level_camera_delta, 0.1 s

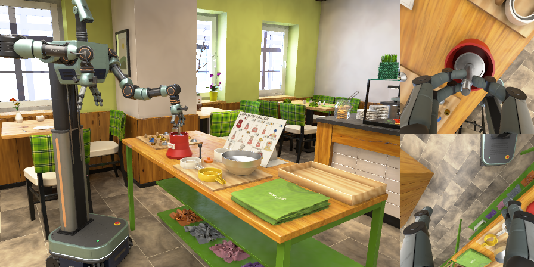R -520 174 1440, 0 100 0, 29 0 96, 126, tips 0 -75 146, 12 74 147, -12 74 147. L -134 368 1908, 13 99 4, -52 10 -85, 3, tips 0 15 130, 12 -9 132, -12 -3 130. Base. Camera 562, 0 21 98, 100 0 0

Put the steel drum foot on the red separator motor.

R500500500500500500500 L500501500500520500497t500491495i500514489m500499502 B500500500
